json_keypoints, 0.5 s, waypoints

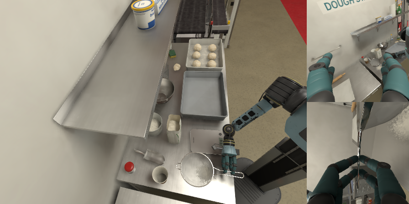R 327 -157 117, 69 68 -25, -13 -22 -97, 0, tips 19 -5 129, 19 10 131, -19 9 130, -19 -6 130. L 356 356 668, 37 -92 -12, -88 -30 -36, 112, tips 19 66 131, 19 -66 131, -19 -66 131, -19 66 131. Camera 668 -130 1050, -23 -57 -79, -83 54 -14
{"right": {"points": [244.1, -238.7, 146.1, 327.9, -154.5, 126.4, 325.3, -158.9, 107.1], "thumb": [18.6, -5.1, 129.0], "index": [18.6, 9.6, 131.1], "middle": [-18.6, 8.6, 129.5], "ring": [-18.6, -6.3, 130.3]}, "left": {"points": [312.3, 466.9, 682.3, 298.1, 336.1, 644.7, 414.4, 376.1, 691.7], "thumb": [18.6, 66.1, 131.0], "index": [18.6, -66.2, 131.0], "middle": [-18.6, -66.2, 131.0], "ring": [-18.6, 66.2, 131.0]}}

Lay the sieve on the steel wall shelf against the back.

{"right": {"points": [243.7, -237.8, 152.4, 327.5, -153.7, 132.7, 325.1, -158.1, 113.4], "thumb": [18.6, 10.4, 120.4], "index": [18.6, -21.9, 111.2], "middle": [-18.6, -16.5, 114.5], "ring": [-18.6, 22.4, 110.4]}, "left": {"points": [312.5, 467.3, 687.9, 298.3, 336.5, 650.2, 414.6, 376.6, 697.3]}}
